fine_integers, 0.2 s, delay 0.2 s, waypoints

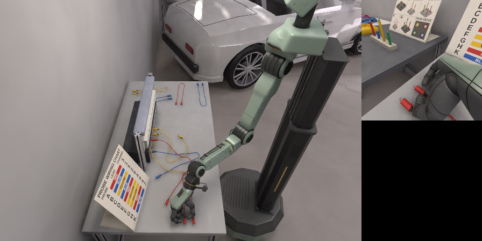R 390 576 825, -32 42 -85, 80 60 0, 13, tips 22 34 129, 24 79 130, 8 52 90, -13 48 80. Base. Camera 274 1068 1977, 19 -71 -68, -97 -24 -1
38988,57644,82510,-11736,-23491,-3322,1264,2207,3384,12855,2362,7888,13020,805,5229,8950,-1336,4827,8008,0,0,0

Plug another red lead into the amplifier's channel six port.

38888,57752,81695,-11870,-23365,-3351,1291,2181,3225,12851,2343,7768,12981,775,5198,8929,-1333,4827,7993,-4,0,0
